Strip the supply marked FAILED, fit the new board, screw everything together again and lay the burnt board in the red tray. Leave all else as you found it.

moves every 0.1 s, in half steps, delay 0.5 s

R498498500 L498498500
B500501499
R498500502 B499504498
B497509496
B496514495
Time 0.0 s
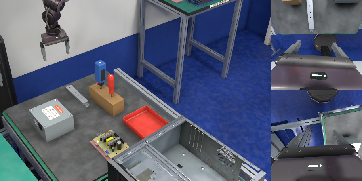C537 R337754583500600500584500554110e270709644 L405745639500600500416500446110e436651701

B495518493
B494522491
R500498502 B492526489
B492530487
B491533485
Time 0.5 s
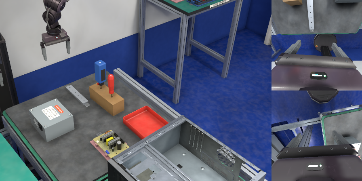C537 R337754585500600500585500553110e272709647 L407745640500600500415500447110e439651702

B490537484
B489540483
B488544481
B487547480
B486550479
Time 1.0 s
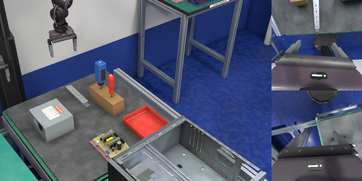C537 R343754595500600500587500549110e281709660 L415745647500600500413500451110e450651707

B486552477
B486555476
B485557476
B484559475
B484560474
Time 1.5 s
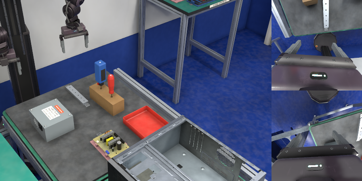C537 R354754611500600500590500543110e296709681 L429745658500600500409500457110e468651716

B484561474
B483562473
B483563473
B483563473
B483563473
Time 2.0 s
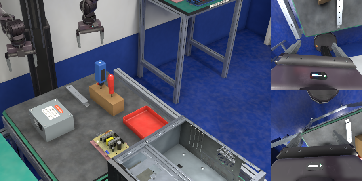C537 R369754631500600500594500534110e319709706 L449745670500600500406500466110e493651724

B483563473
B484562473
B484562473
B484560474
B484559475
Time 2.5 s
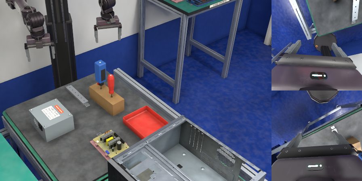C537 R388754651500600500597500524110e345709730 L471745681500600500403500476110e520651730

B485557476
B485555476
B486552477
B486550479
L496498502 B487547480
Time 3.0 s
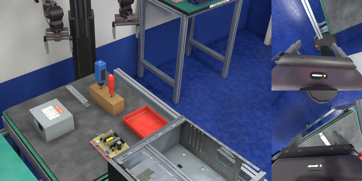C537 R408754668500600500599500514110e373709751 L494745690500600500401500486110e548651733

B488544481
B489541482
B490537484
B491533486
B492530487
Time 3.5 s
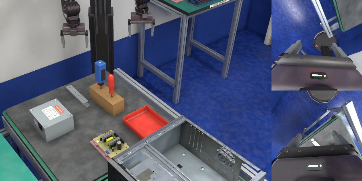C537 R426754680500600500600500505110e399709767 L514745695500600500400500495110e571651734

B492526489
B493522491
B495518493
B497514494
B498509496
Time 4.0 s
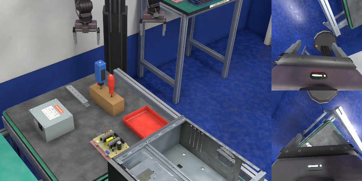C537 R439754688500600500600500499110e417709776 L528745698500600500400500501110e587651733

B498504498
B499502498
B500505496
B501511492
B501518488
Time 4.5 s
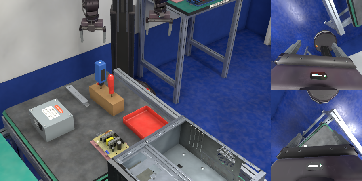C537 R446754692500600500600500497110e426709780 L535745699500600500400500503110e595651732

B501524483
B502530479
B502534476
B502539473
B503543470
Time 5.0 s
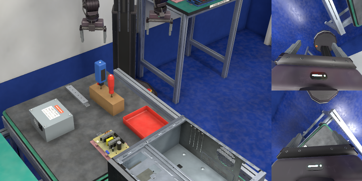C537 R447754693500600500600500494110e430709781 L535744698500600500400500506110e598651729

B504547467
B504550464
B504554462
B504556460
B504558459
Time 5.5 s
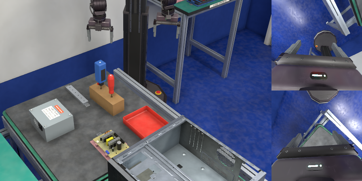C537 R457754694500600500599500485110e449709784 L546745690500600500401500515110e610651716

B504560458
B505561457
B505561456
B505560457
B504559458
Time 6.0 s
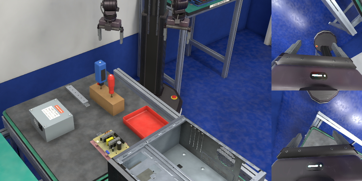C537 R472754694500600500595500470110e477709784 L559745677500600500405500530110e627651694

B504557459
B504555461
B504553463
B504550465
B503546467
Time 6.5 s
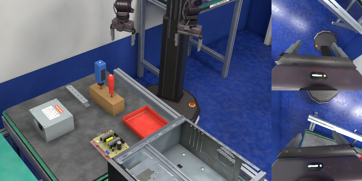C537 R489754692500600500589500455110e508709780 L572745661500600500411500545110e641651666

B503542470
B502537473
B502532477
B501527481
B501522485
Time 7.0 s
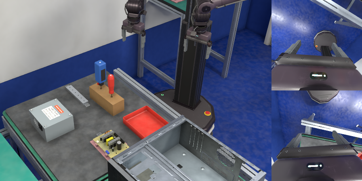C537 R502754687500600500582500443110e533709772 L580745645500600500418500557110e649651641

B501516488
B501510493
B500504497
hold
hold
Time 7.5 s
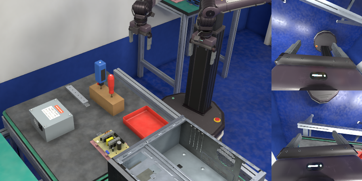C537 R510754684500600500577500436110e548709766 L584745636500600500423500564110e652651625

hold
hold
hold
hold
hold
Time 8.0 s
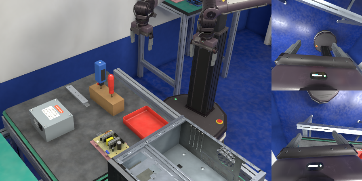C537 R510754684500600500576500435110e550709765 L584745635500600500424500565110e652651623

hold
hold
R500498500
R500492488496496504500
R500484474494490506500
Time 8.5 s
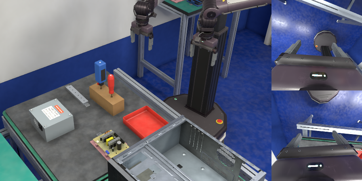C537 R511754684500600500576500435110e550709765 L585745634500600500424500565110e653651623

R499474460490484510500
R501466444486480514500
R505456432484476516500
R509448422482470520500
R517440414478464524500
